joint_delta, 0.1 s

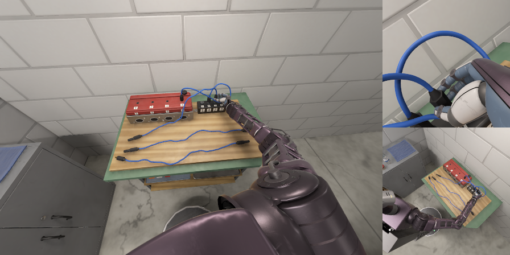R joints 26 49 -30 60 -13 -7 153, 624 -450 125, 85 42 -33, 43 -90 -5, 14, tips 11 27 104, 21 53 105, 3 54 105, -9 36 47, -18 35 43. Torso joints 790. Base. Head -25 52. Camera 117 -35 644, 55 -26 -79, -43 -90 0

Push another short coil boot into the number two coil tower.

R502492502489496505497486t506533483i497484493m501483491r500500500l501499501 B500500500
